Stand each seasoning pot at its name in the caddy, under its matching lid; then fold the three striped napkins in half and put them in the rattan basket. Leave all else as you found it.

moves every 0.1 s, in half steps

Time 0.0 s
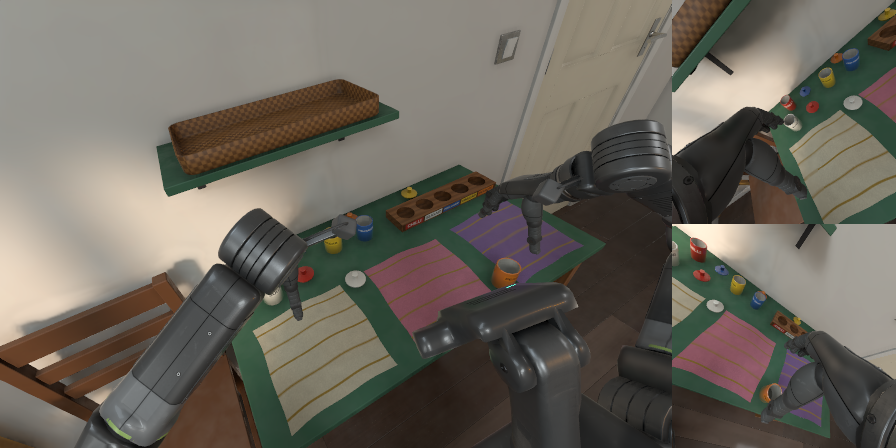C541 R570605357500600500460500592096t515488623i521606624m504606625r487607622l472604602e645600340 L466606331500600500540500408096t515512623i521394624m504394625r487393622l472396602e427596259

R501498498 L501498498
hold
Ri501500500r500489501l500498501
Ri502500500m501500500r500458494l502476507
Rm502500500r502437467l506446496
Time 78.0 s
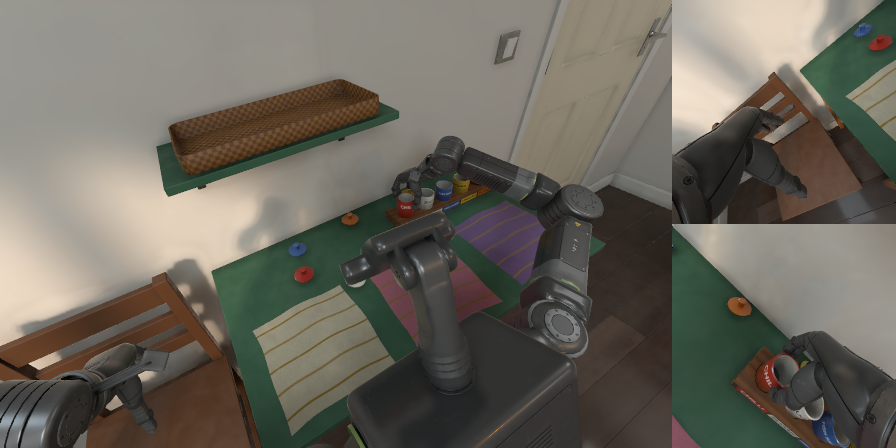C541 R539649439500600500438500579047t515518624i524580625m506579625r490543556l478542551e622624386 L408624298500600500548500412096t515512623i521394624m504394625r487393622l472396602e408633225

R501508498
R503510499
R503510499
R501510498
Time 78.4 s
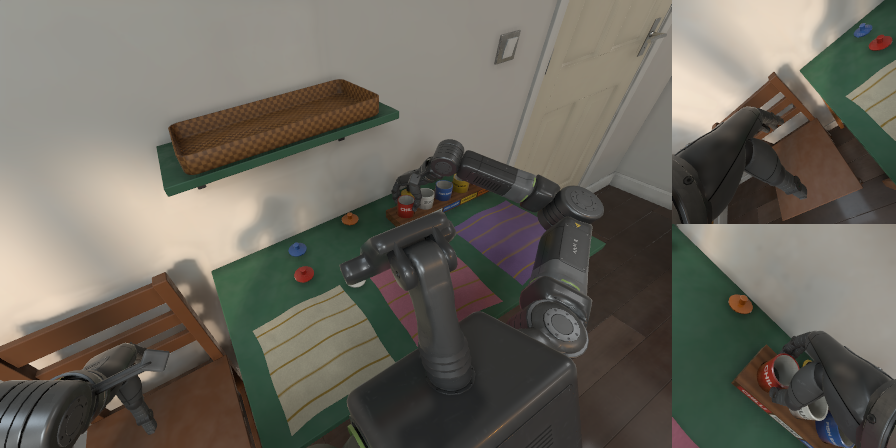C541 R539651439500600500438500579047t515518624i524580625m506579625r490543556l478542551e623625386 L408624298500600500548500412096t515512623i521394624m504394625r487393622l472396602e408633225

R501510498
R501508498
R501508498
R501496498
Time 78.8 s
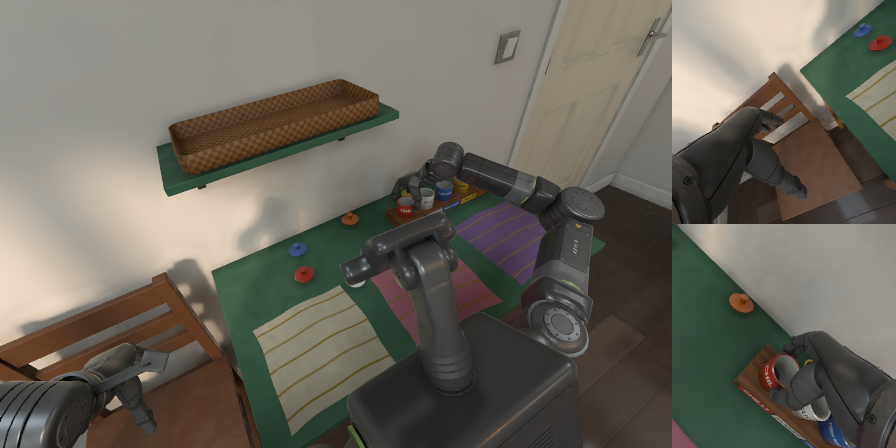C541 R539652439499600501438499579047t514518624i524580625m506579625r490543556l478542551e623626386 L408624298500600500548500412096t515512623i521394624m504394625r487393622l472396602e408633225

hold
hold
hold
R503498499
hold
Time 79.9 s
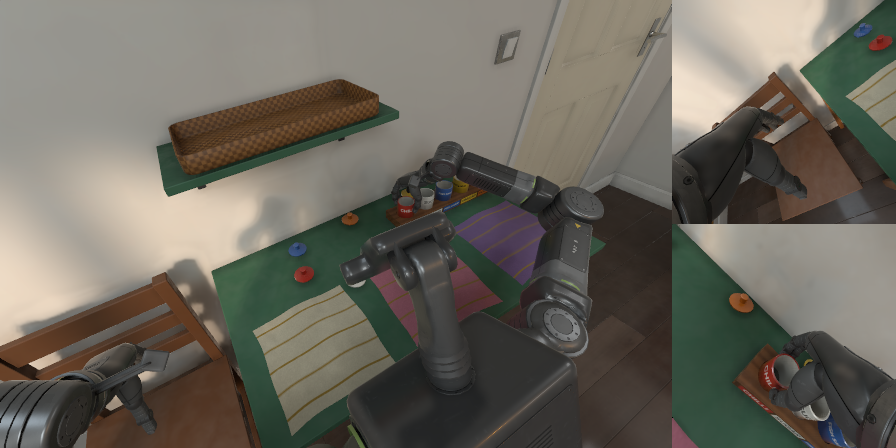C541 R539652439500600500438500579053t514515624i524583625m506582625r490543556l478542551e623626386 L408624298500600500548500412096t515512623i521394624m504394625r487393622l472396602e408633225

Rt500490500i500508500m500508500r500500503l501498502
Rt500489500i500508500m500508500r500499503l500499503
Rt501491500i500505500r500498507l501498506
Ri500501500r500499504l500499504
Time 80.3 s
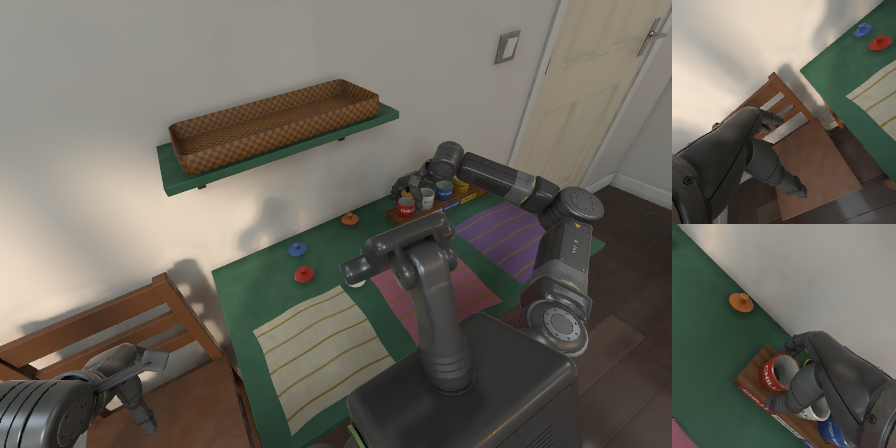C541 R539652439500600500438500579071t515504624i524590625m506590625r490541561l478540556e623626386 L408624298500600500548500412096t515512623i521394624m504394625r487393622l472396602e408633225

Rl500500502
Rr500500502l500500502
hold
Rr500500502
Rr500500502l501500501
hold
Rl501500501
R501496498
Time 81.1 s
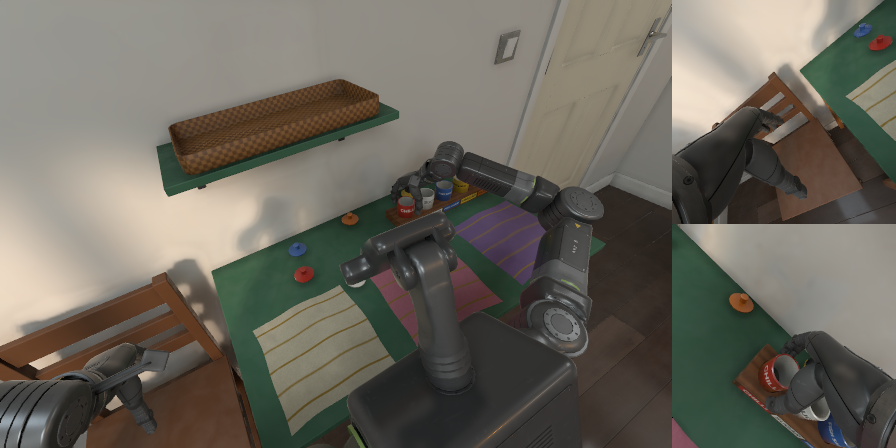C541 R539652439500600500438500578072t515503624i524590625m506590625r490541565l479539559e623626386 L408624298500600500548500412096t515512623i521394624m504394625r487393622l472396602e408633225

R501486498
R501472498i500501500m500501500
R499454497
R496444494500498500500t500501500i500499500m500499500
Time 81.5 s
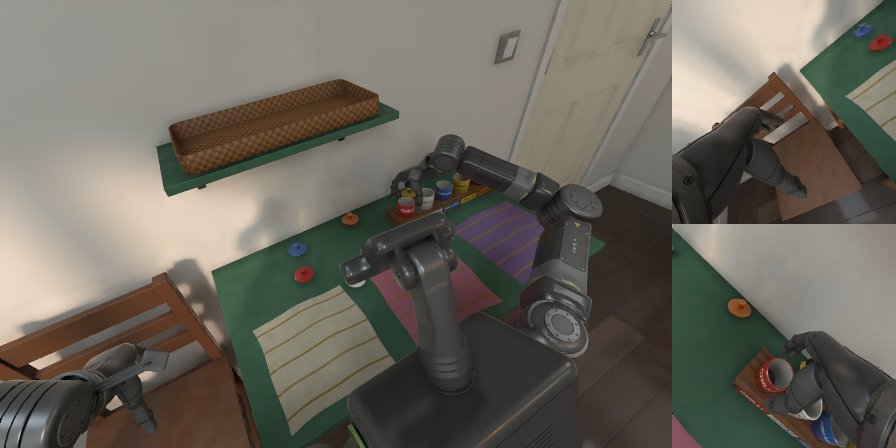C541 R539646438500600500438500578073t515503624i524591626m506591625r490541566l479539559e622624387 L408624298500600500548500412096t515512623i521394624m504394625r487393622l472396602e408633225

R475444482500496500500m500499500
R452454469500496500500t500502500i500498500m500498500
R434478455500494500500t500505500e459478518
R427494450500494500500t500509500i500497500m500496500r500500498l500500498e457478518
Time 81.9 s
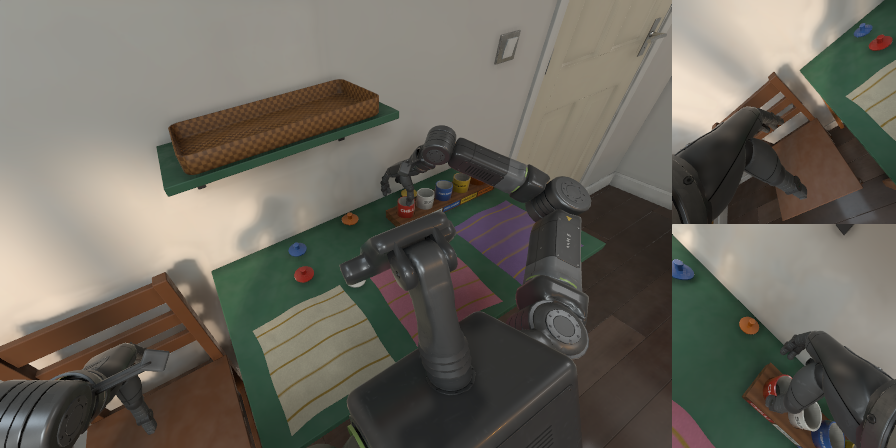C541 R529639432500600500435500576067t515507624i524589625m506589625r490541565l479539559e616620389 L408624298500600500548500412096t515512623i521394624m504394625r487393622l472396602e408633225

R423502449500494500500t500502500i500499500m500499500r500499501l500499500
R425504450500494500500t500505500i500496500m500496500r500499500
R425504450500494500500t500499500i500498500m500498500r500500501l500500501
R425504450500494500500t500503500i500499500
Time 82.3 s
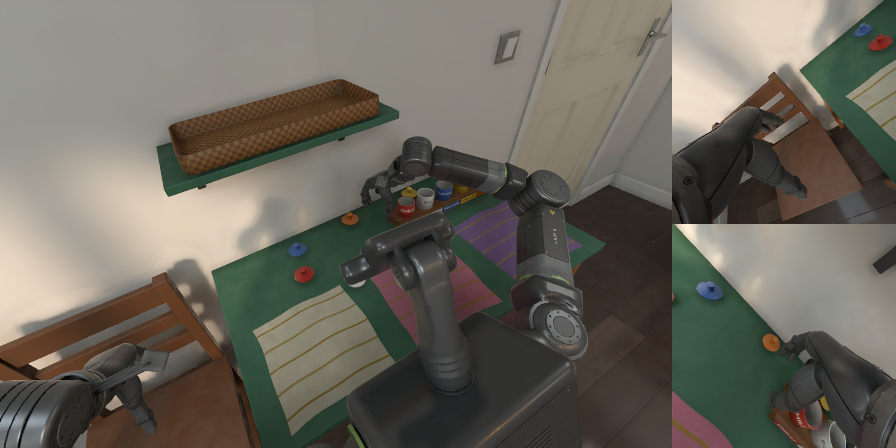C541 R515640423500600500433500574060t515511624i524586625m506585625r490540565l479539559e606617393 L408624298500600500548500412096t515512623i521394624m504394625r487393622l472396602e408633225

R425504450499494502500t500508500i500497500m500497500r500500499l500501499e443484514
R424504447499494502500t500501500i500496500m500496500r500500501l501500500
R425502450500494500500t500503500i500497500r500500501
R423504449500494500500t500499500l500500501
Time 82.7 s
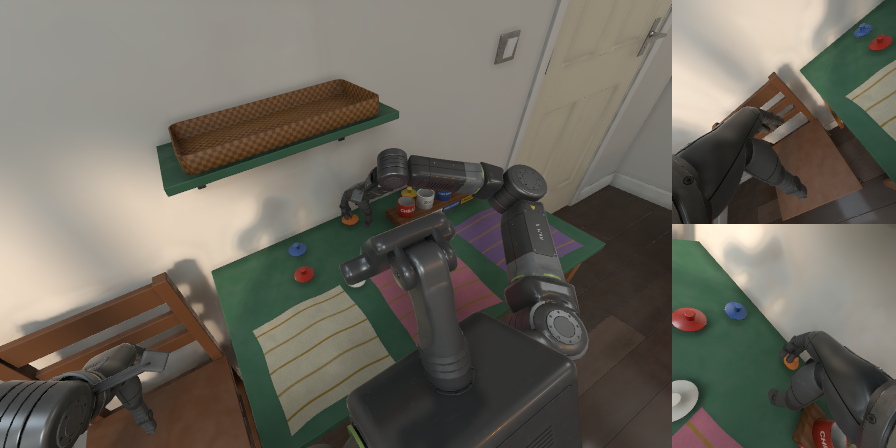C541 R500641413500600500430500571053t515514624i524582625m506582625r490540566l479539559e594614396 L408624298500600500548500412096t515512623i521394624m504394625r487393622l472396602e408633225

R425504450t500502500i500499500m500499500
R425504450499496502500t500506500i500496500m500497500r500500498l500500499e430486503
R427502450501494503500t500499500i500499500m500499500r500500499l501500500e430484499
R427504450502494501500t500504500i500497500m500497500l500500499e426490497
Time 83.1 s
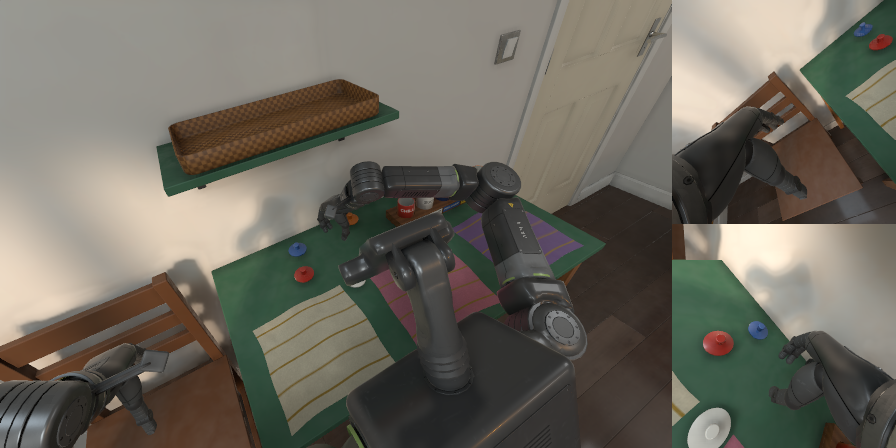C541 R482642402500600500427500568048t515517624i524580626m506580625r490540565l479539559e579611397 L408624298500600500548500412096t515512623i521394624m504394625r487393622l472396602e408634226

R425504450500494500500t500499500r500500501l500500501e423492494
R425510450500496500500t500503500l500500501e422496491
R430514449t500508499i500496499m500496499r500500498l500500499e425498488
R433520451499498502500t500501500i500499500m500499500r500500501l501500500e428498485
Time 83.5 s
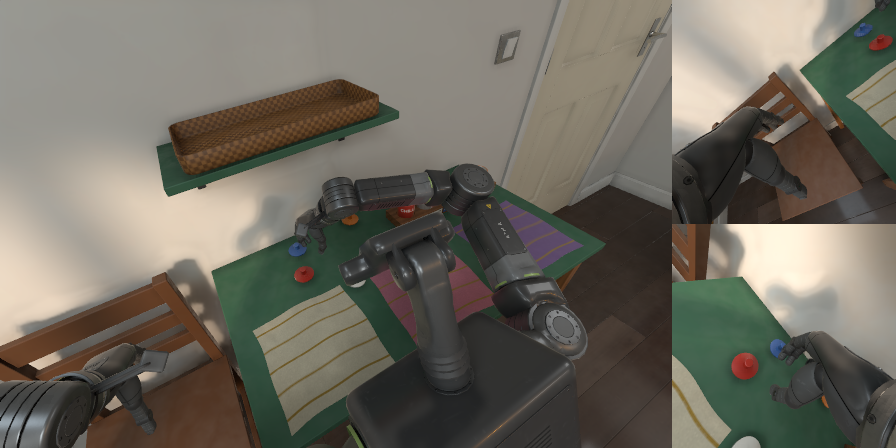C541 R467645392500600500425500566039t515522624i524576625m506576625r490540565l479539559e564609395 L408624298500600500548500412096t515512623i521394624m504394625r487393622l472396602e408633226

R443524459t500503500i500497500m500497500r500500499l500500499e440506488
R458524469t500496500i500499500m501500500r500500501l500500501e452510490
R477524482e472512496
R492520493m500501500
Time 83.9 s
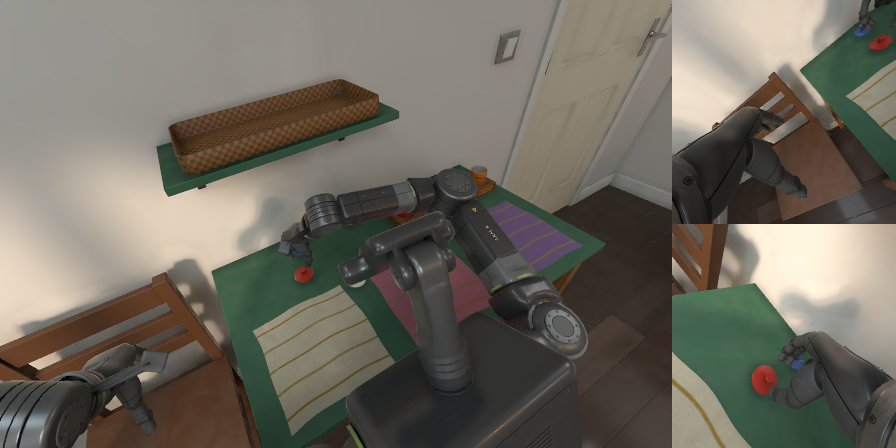C541 R459650387500600500425500566041t515519624i524575625m507575625r490540566l478539560e554610393 L408624298500600500548500412096t515512623i521394624m504394625r487393622l472396602e408633225

R501512496
R503502499
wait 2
R503498499
R503500499t500502500m500499500
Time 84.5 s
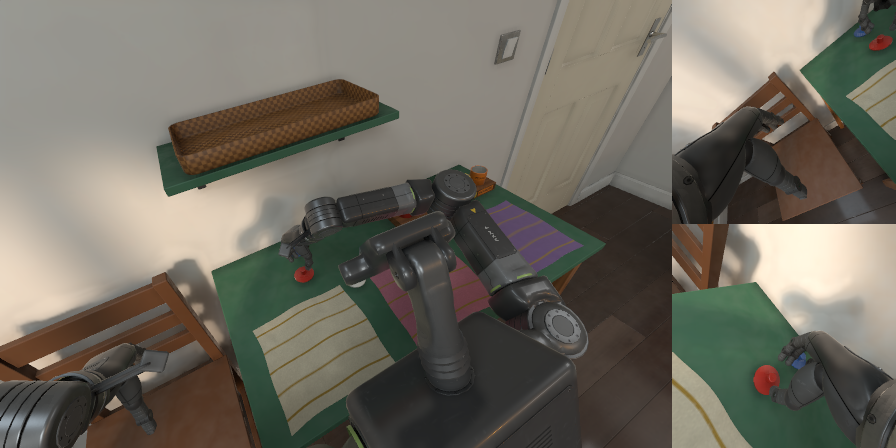C541 R459651386500600500425500566042t515519624i524575625m506576625r490540566l478539560e554611393 L408624298500600500548500412096t515512623i521394624m504394625r487393622l472396602e408633225

R503506499t500507500i500497500m500497500r500500498l500500498
R504514500t500500501i500501500m500500501r500501500l501500500
R504524500t500504500i500497500m500497500r500500499l501500499
R504528500t499500500i500498500r500500501l500500501
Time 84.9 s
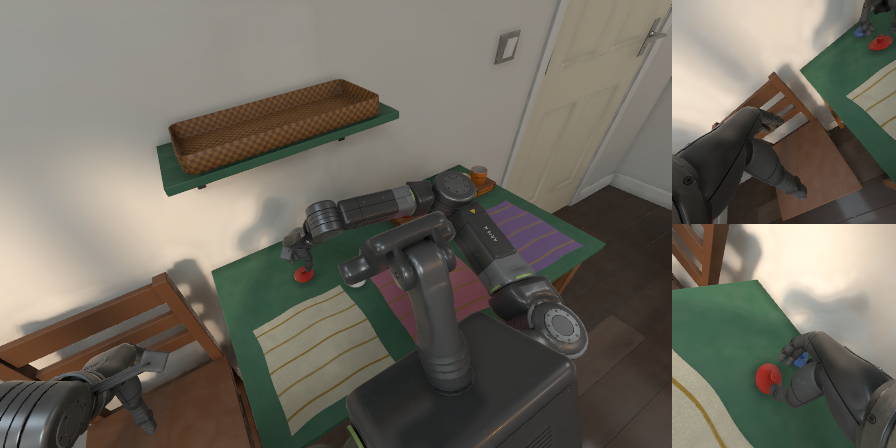C541 R459654386500600500425500566037t515522625i524574625m506574626r490541565l479539559e554613393 L408624298500600500548500412096t515512623i521394624m504394625r487393622l472396602e408633225

R503528499t500504499i500499500
R503522499502500501500t500508499i500498500m500496499r500500499l500500499
R503516499t500499500i500501500m500499500r500500501l501500500
R504508500t500502500i500498500m500498500r500500499l500500499
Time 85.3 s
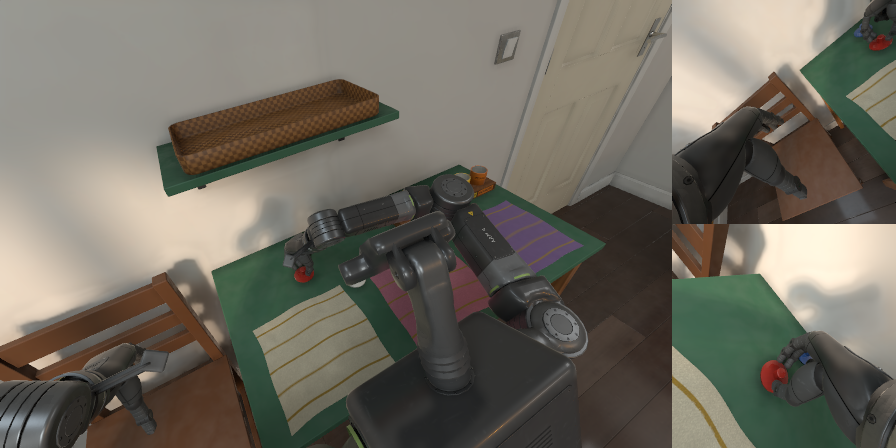C541 R459660386500600501425499566028t515527624i524572625m506570625r490540565l479539559e554616394 L408624298500600500548500412096t515512623i521394624m504394625r487393622l472396602e408633225

R503502499t500496501m500501501r500500501l500500501
hold
hold
hold
Rt500504500i500498501m500496500
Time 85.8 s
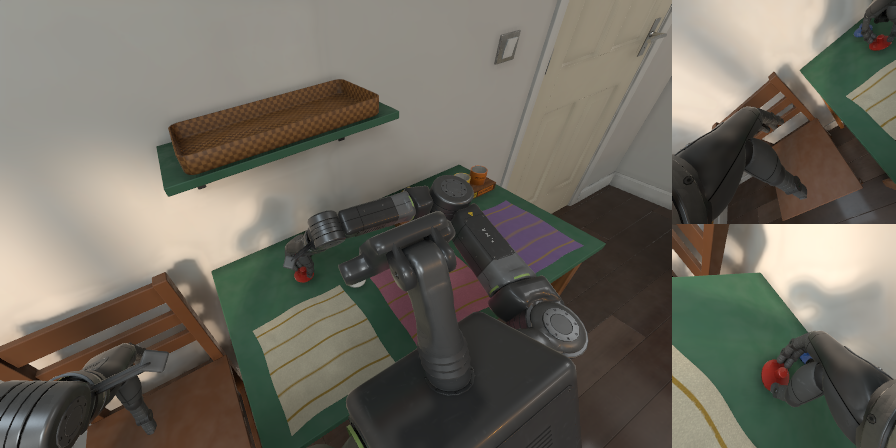C541 R459660386500600501425499566032t515524625i524570625m506570626r490540566l479539560e554616394 L408624298500600500548500412096t515512623i521394624m504394625r487393622l472396602e408633225

Rt500506500i500496501m500494500
Rt500506500i500495500m500494500
Rt500505500i500493500m500494500
Rt500505500i500493500m500494500
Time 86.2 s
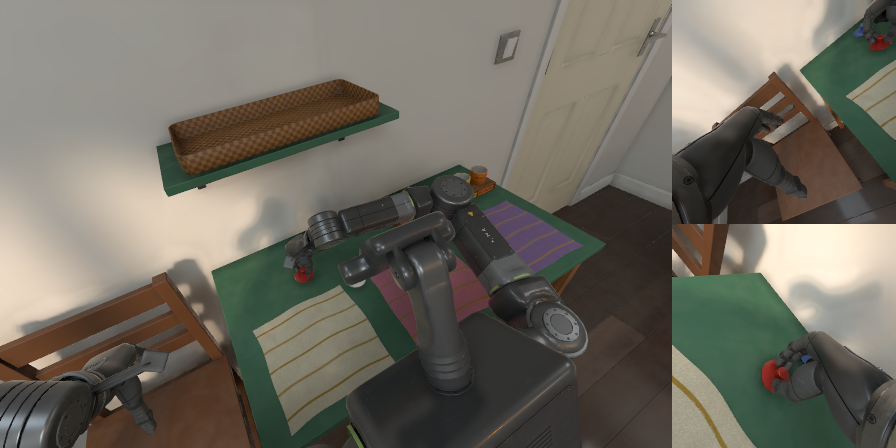C541 R459660386500600501425499566019t515530625i524564626m506563626r490540566l479539560e554616394 L408624298500600500548500412096t515512623i521394624m504394625r487393622l472396602e408633225

Rt500505500i500494500m500494500
Rt500505500i500493500m500494500
Ri500493500
Rt500502499i500496499m500498499
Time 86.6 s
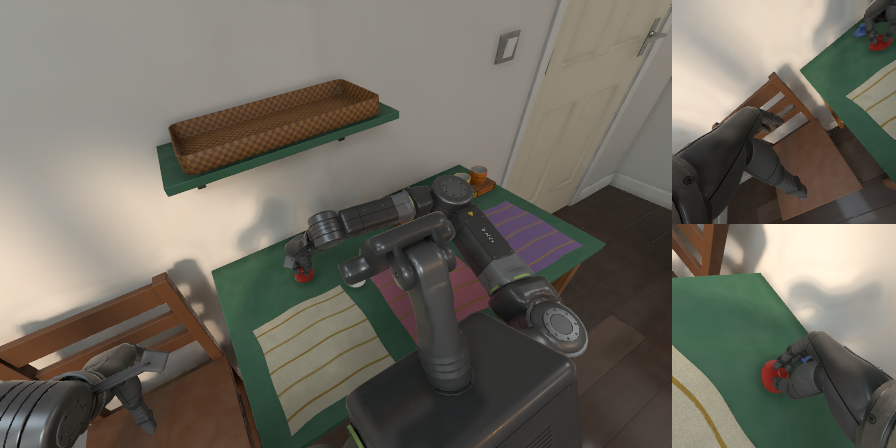C541 R459660386500600501425499566009t515533625i524557627m506558627r490540566l479539560e554616394 L408624298500600500548500412096t515512623i521394624m504394625r487393622l472396602e408633225

Rt500507498i499497498m500496498r500500499l500500499
Rt501512496i499496498m500495497r500500497l501500497
Rt501511497
Rr500500497l501500497
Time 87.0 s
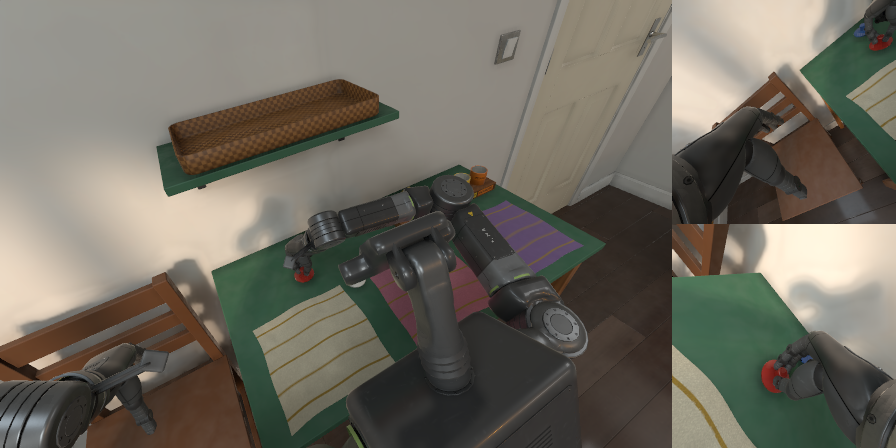C541 R459660386500600501425499566007t515535625i525557626m507558626r490540563l479539557e554616394 L408624298500600500548500412096t515512623i521394624m504394625r487393622l472396602e408633225

Rr500500497
Rt501509497r500500497l500500498
Rr500500497l500500498
hold
Ri498495498r500501497l500501498
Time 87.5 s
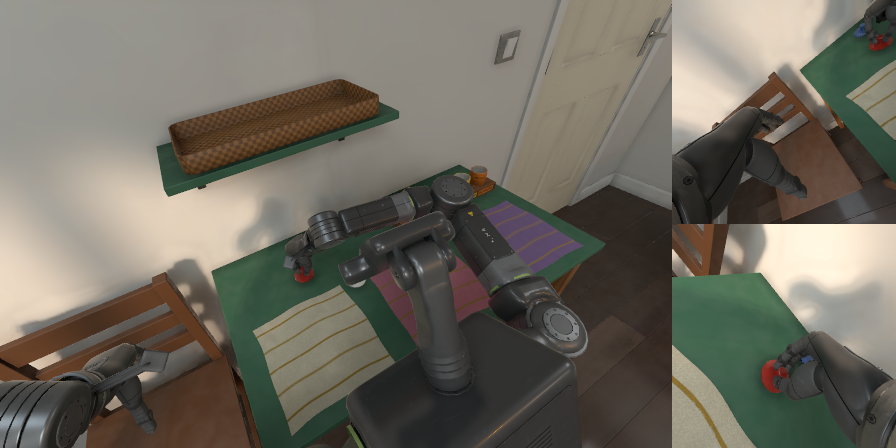C541 R459660386500600501425499566007t516535624i525557626m507558626r490540560l479539554e554616394 L408624298500600500548500412096t515512623i521394624m504394625r487393622l472396602e408633225

R503492499
R503480499
R506460502r499501499l500501499
R509444504499502497500
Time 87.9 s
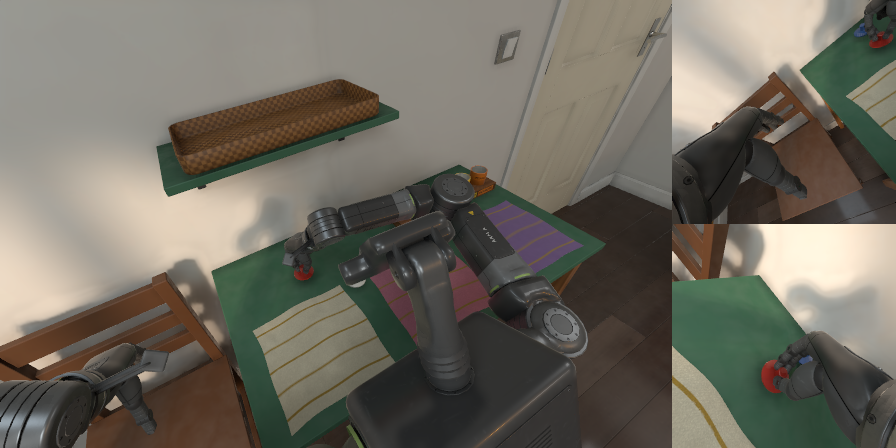C541 R459657386500600500425499566007t516535624i524557626m507558626r490541557l479540552e554614394 L408624298500600500548500412096t515512623i521394624m504394625r487393622l472396602e408633225

R525438514e515468495
R545440528500504500500r500501499l500501499e540472502
R567454543500504500500e564488512
R579470550500504500500e576498514
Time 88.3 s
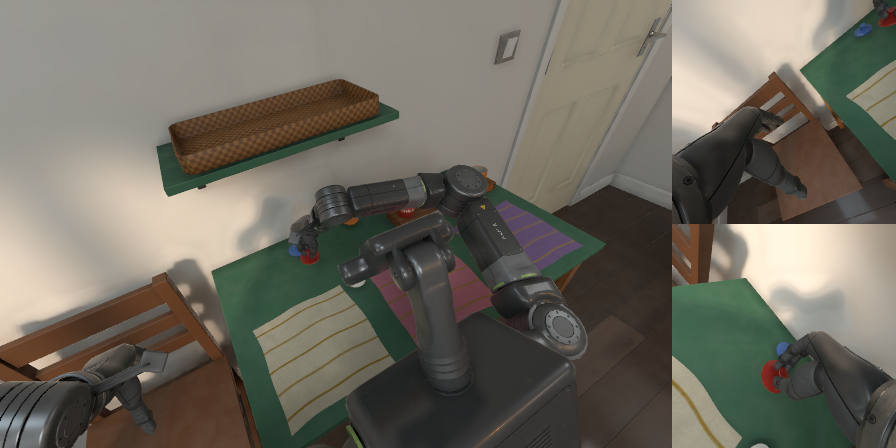C541 R465647390500600500426500568007t516535624i524557626m507558626r490542557l478542551e562609394 L408624298500600500548500412096t515512623i521394624m504394625r487393622l472396602e408633226

R582480553500506500500e577504512
R584482554500506500500e580506509
R583482551500506500500e577510506
R583484551e574512503
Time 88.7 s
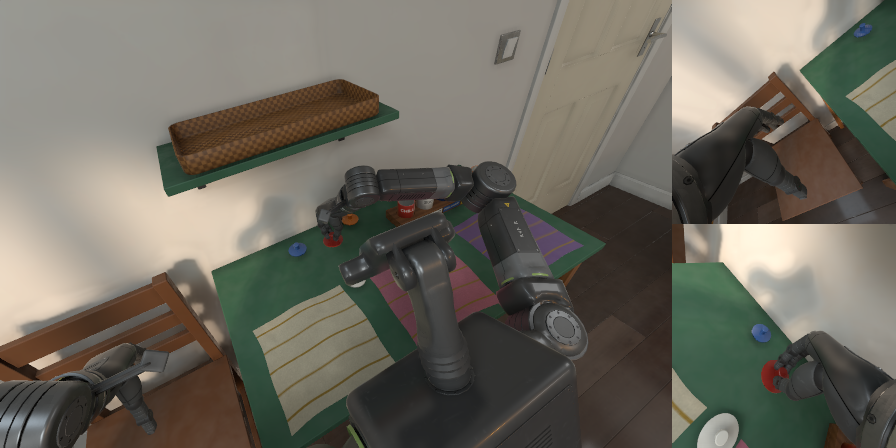C541 R481643401500600500429500570007t516535624i524557626m507558626r490542556l478542551e578611396 L408624298500600500548500412096t515512623i521394624m504394625r487393622l472396602e408633226

R583484551500504500500e574510498
R583486551498506499500e572512496
R582482553500506500500e567508492
R582482553501506498500
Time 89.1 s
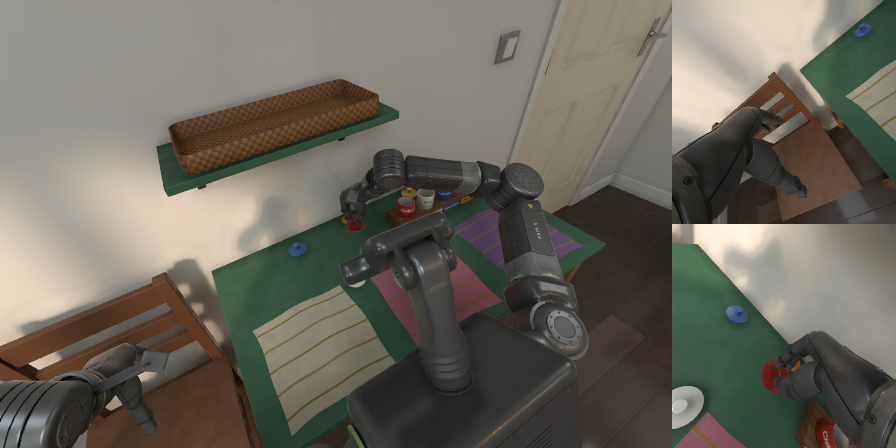C541 R500640413500600500432500573007t516535624i524557626m507558626r490542556l478542551e593613395 L408624298500600500548500412096t515512623i521394624m504394625r487393622l472396602e408633225

R581484552501506498500
R582486553500506500500
R582490553
R584494554500504500500
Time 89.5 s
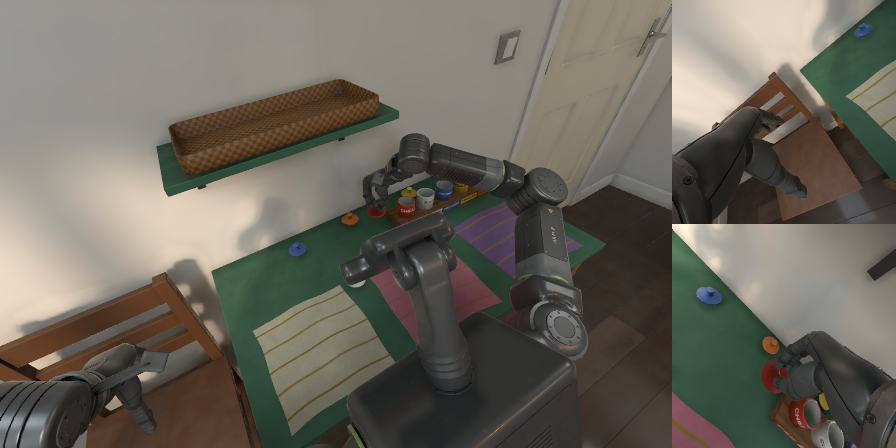C541 R516637424500600500434500575007t516535624i524557626m507558626r490542556l478542551e606616393 L408624298500600500548500412096t515512623i521394624m504394625r487393622l472396602e408633225

R582496553500506500500e550512483
R582496553500506500500e546508481
R575496546500504500500
R564498540501504498500
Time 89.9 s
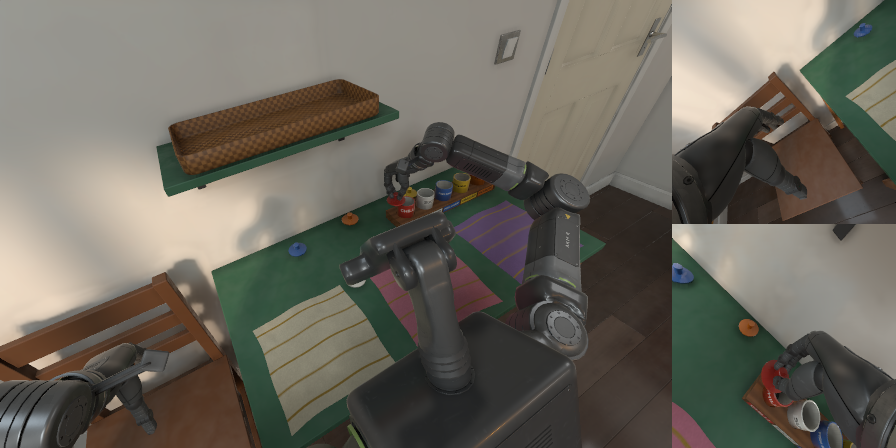C541 R530637433500600500436500577007t516535624i524557626m507558626r490542556l478542551e615618389 L408624298500600500548500412096t515512623i521394624m504394625r487393622l472396602e408634225

R549500529
R533502519
R520502510
hold
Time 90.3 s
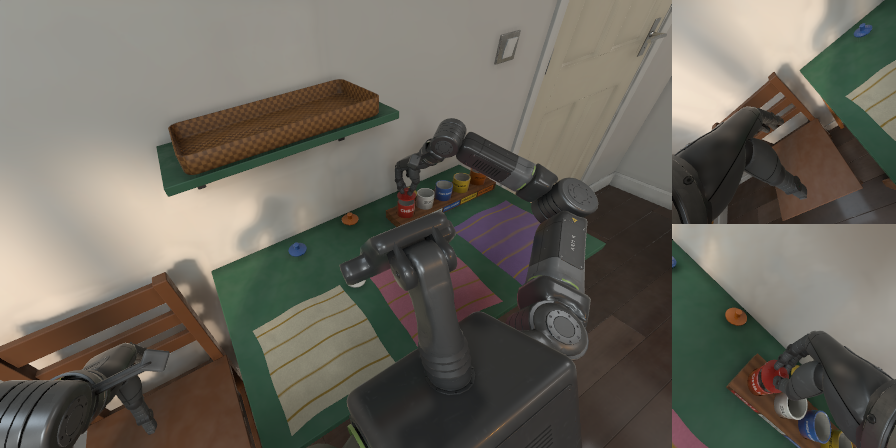C541 R539638439501600500438501578007t516535624i524557626m507558626r490542556l478542551e619620388 L408624298500600500548500412096t515512623i521394624m504394625r487393622l472396602e408634225

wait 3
R501498498
hold
R499500497
Rt500509497
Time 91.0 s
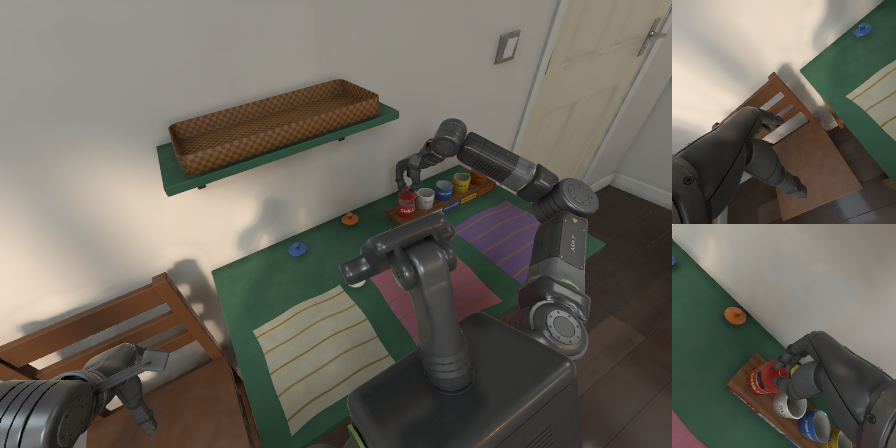C541 R539638439501600500438501578007t516535624i524557626m507558626r490542556l478542551e619620388 L408624298500600500548500412096t515512623i521394624m504394625r487393622l472396602e408633226

hold
hold
hold
R501500498
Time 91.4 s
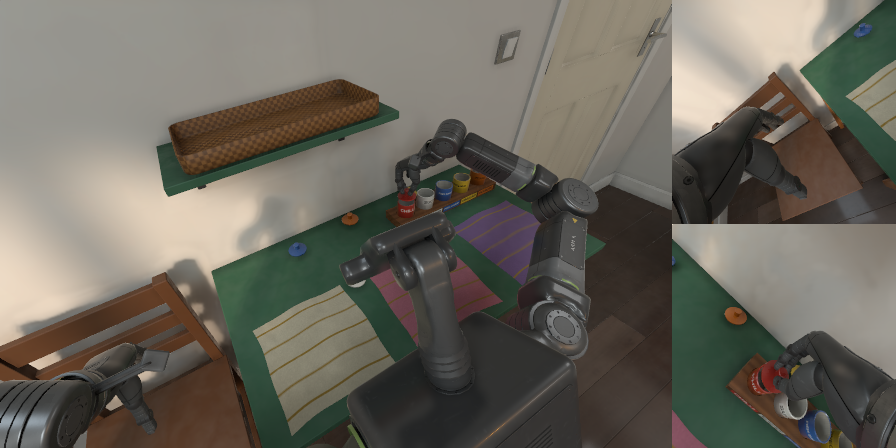C541 R539638439501600500438501578007t515535624i524557626m507558626r490542556l478542551e619620388 L408624298500600500548500412096t515512623i521394624m504394625r487393622l472396602e408633226

R501504498
R501508498
R501508498
R501508498499500502500
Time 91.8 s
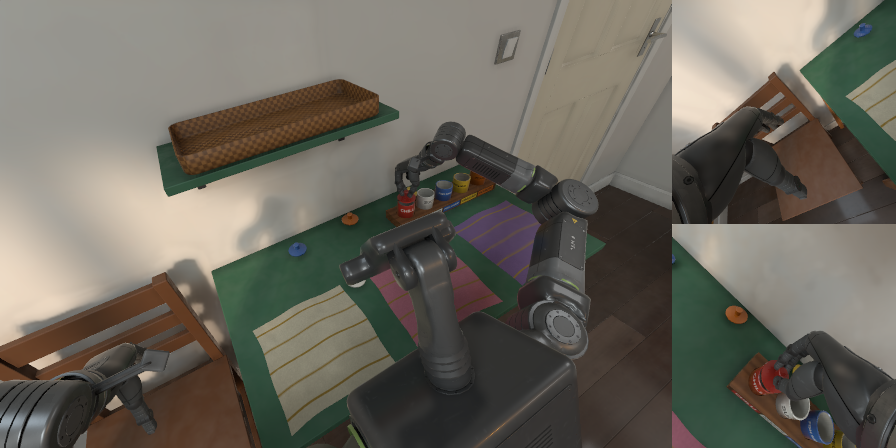C541 R539640439501600500438501578007t515535624i524557626m507558626r490542556l478542551e619621388 L408624298500600500548500412096t515512623i521394624m504394625r487393622l472396602e408633226

R501508498
R501508498
R503506499
R503506499
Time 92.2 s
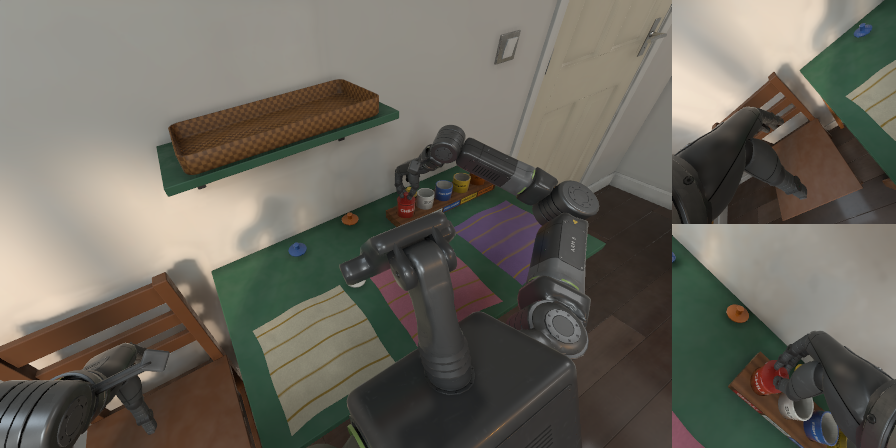C541 R539642439500600499438501578007t515535624i524557626m507558626r490542556l478542551e620622388 L408624298500600500548500412096t515512623i521394624m504394625r487393622l472396602e408633225

R503508499
R501508498
R501508498
hold
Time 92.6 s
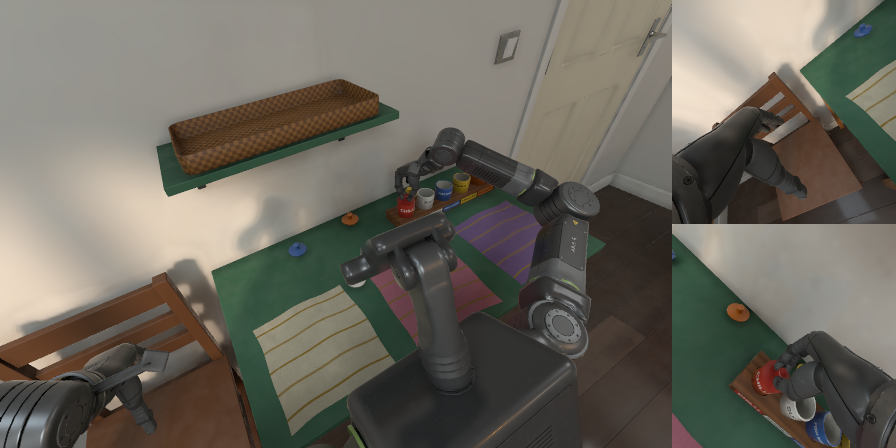C541 R539643439500600500438500578007t515535624i524556625m506557625r490542556l478542551e620623387 L408624298500600500548500412096t515512623i521394624m504394625r487393622l472396602e408633225

R503498499
Rt500510497r500501500
hold
R501498498
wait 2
Rt500508498i500497499m500497499
Rt500503500i500499500m500499500
Rt500499500i500501500m500501500
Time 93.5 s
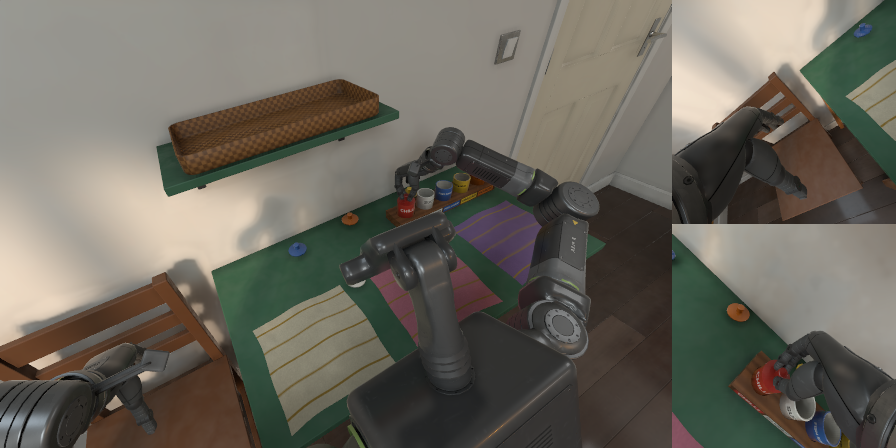C541 R539643439500600500438500578008t515534624i524556625m507557625r490543556l478542551e620623387 L408624298500600500548500412096t515512623i521394624m504394625r487393622l472396602e408633226

Rt500499500i499501500m500501500
Rt500498500i500502500m500502500
Rt500498500i500503500m500503500
Rt500495500i500507500m500507500r500499501l500499501
Rt500492500i500510500m500510500r500500503l500500503
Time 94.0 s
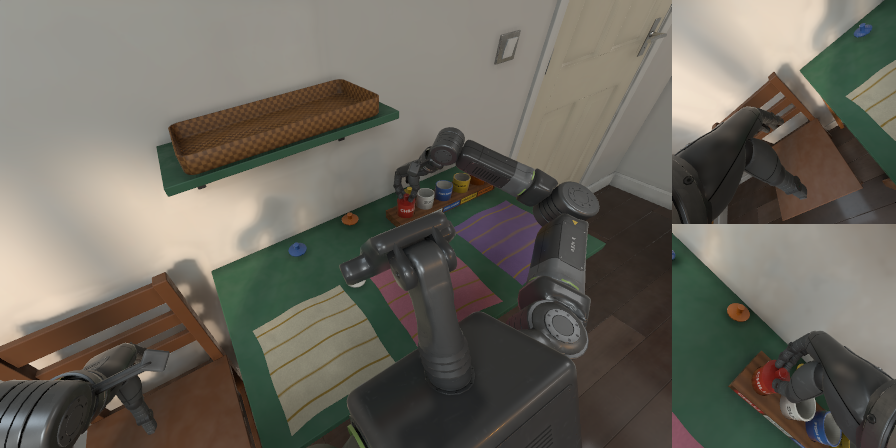C541 R539643439500600499438501578016t515530625i524561626m506562625r490543557l478542551e620623387 L408624298500600500548500412096t515512623i521394624m504394625r487393622l472396602e408633226

Rt500494500r500498506l500499504
Rr500499503l501497504
Rm500501500r500497504l501498504
Rr500498503l501499503
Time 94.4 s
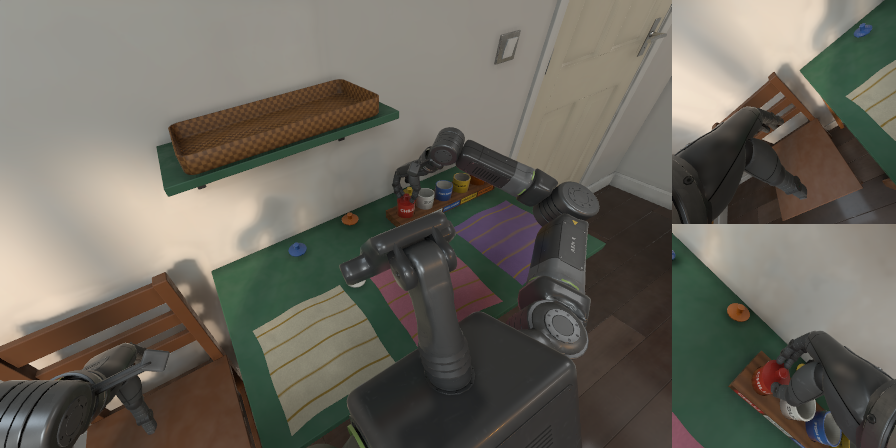C541 R539643439500600499438501578030t515525625i524569626m507570625r490540563l478539557e620623387 L408624298500600500548500412096t515512623i521394624m504394625r487393622l472396602e408633226

Rr500499503
Rl500500502
Rr500501501
Rr500501501
hold
Rr500500501
R503492499t500499500i500501500
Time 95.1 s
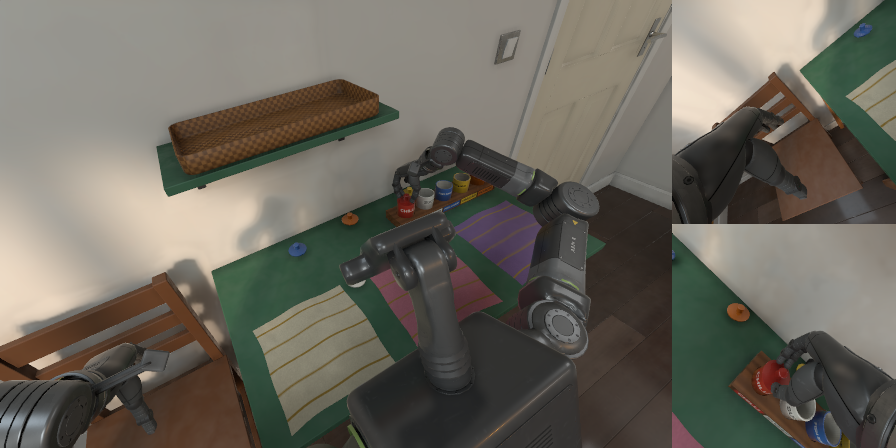C541 R539643439500600499438501578030t515524625i524569626m507570625r490540566l478539560e620623387 L408624298500600500548500412096t515512623i521394624m504394625r487393622l472396602e408633226

R503480499
R495466496502500501500t500498500i500502500m500502500
R480456490
R460462482502498501500t500498500i500502500
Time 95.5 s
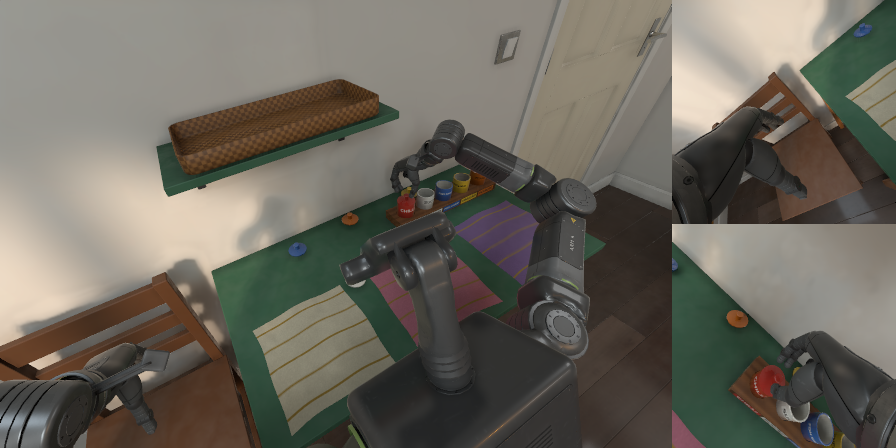C541 R536637438500600500438500578034t515523625i524571626m507571626r490540566l478539560e618621388 L408624298500600500548500412096t515512623i521394624m504394625r487393622l472396602e408633226

R435480473500496500500
R422498470500496500500m500501500
R414506467500496500500e443480521
R416508468500494500500
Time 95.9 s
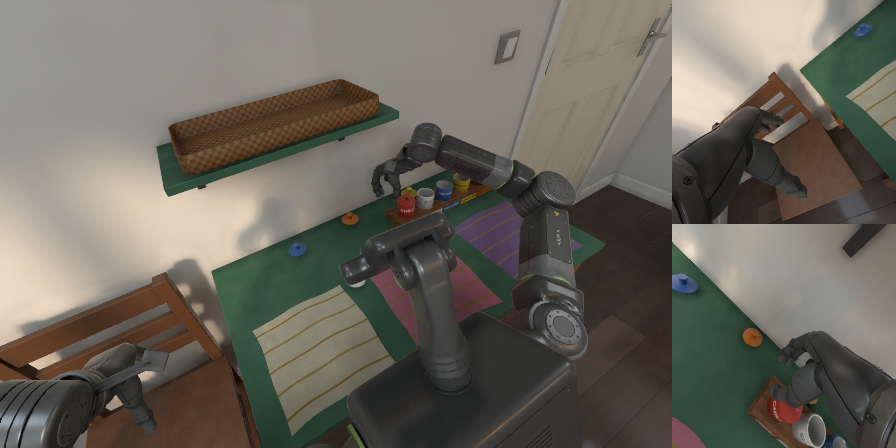C541 R523636433500600500436500577036t515522625i524572626m507572626r490540566l478539560e608617392 L408624298500600500548500412096t515512623i521394624m504394625r487393622l472396602e408633225

R416508468500494500500
R417512470500494500500
R415512471500494500500
R416512472502494501500
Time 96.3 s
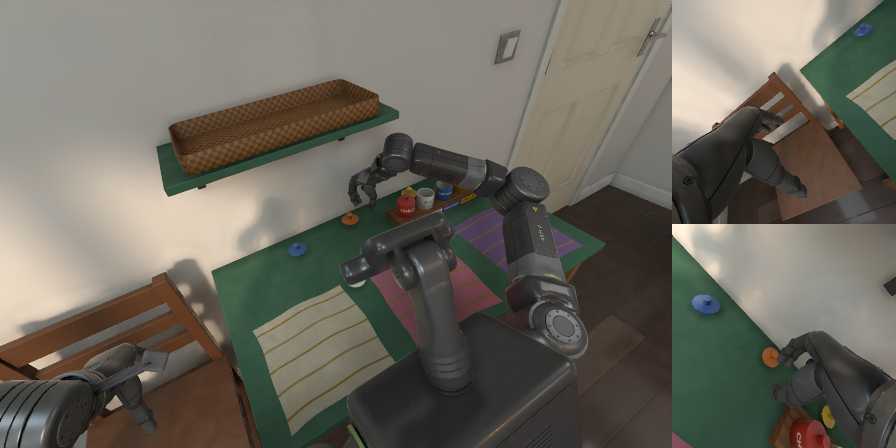C541 R503639426501600500432501573036t515522625i524572626m507572626r490540566l478539560e596615396 L408624298500600500548500412096t515512623i521394624m504394625r487393622l472396602e408633225

R416512472502494501500e430490509
R416512472499494502500
R418510473499494502500
R418514473499494502500
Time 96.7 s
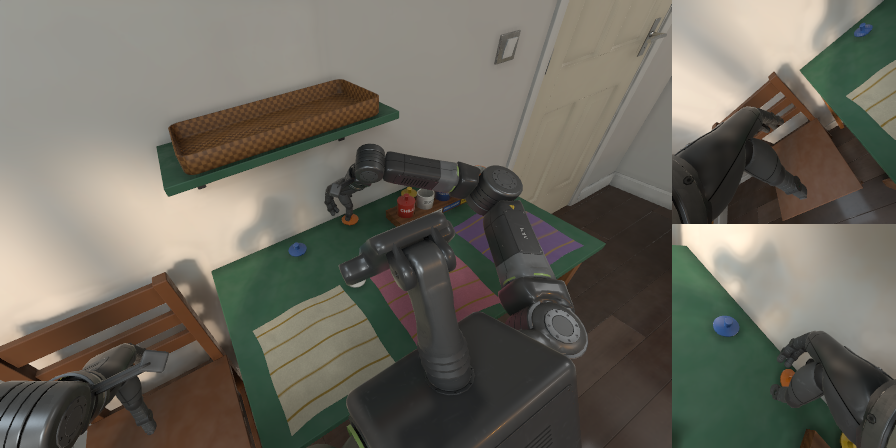C541 R486642421501600500429501570036t515522625i524572626m507572626r490540566l478539560e581614397 L408624298500600500548500412096t515512623i521394624m504394625r487393622l472396602e408633225

R418512473502494501500
R416512472502494501500e423496494
R416512472502494501500
R418514473499494502500
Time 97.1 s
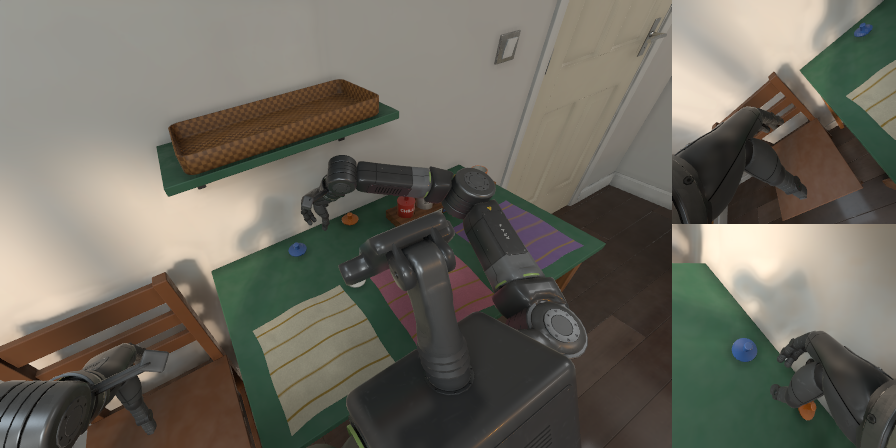C541 R468645415501600501426500567036t515522625i524572626m507572626r490540566l478539560e566613396 L408624298500600500548500412096t515512623i521394624m504394625r487393622l472396602e408633226

R419516475
R427518478
R439518481502500501500
R460520487
